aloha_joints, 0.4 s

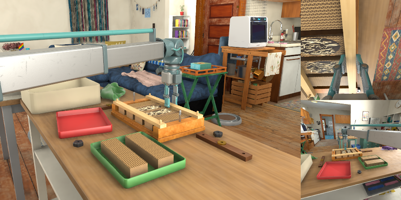R joints -19 91 268 268 0 -91 -70, 988 330 870, 0 0 -100, 100 0 0, 25. Torso joints 591. Camera 332 -503 1179, 53 80 -27, 83 -55 0
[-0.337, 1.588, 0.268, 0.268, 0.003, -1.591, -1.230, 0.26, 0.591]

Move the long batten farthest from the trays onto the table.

[-0.329, 1.630, 0.266, 0.266, 0.004, -1.633, -1.237, 0.20, 0.591]
